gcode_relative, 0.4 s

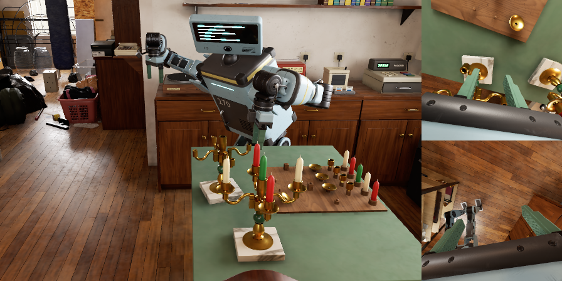R 320 -388 234, 0 0 -100, 0 -100 0, 110. L 491 558 212, 8 -5 -100, 51 86 0, 47. Base. Camera 1362 1376 702, -58 -72 -38, -78 63 1

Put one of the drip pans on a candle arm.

T2 G91 G1 X-39.9 Y66.3 Z-43.4 A-3.8 B-5.9 C-7.0 S65.5
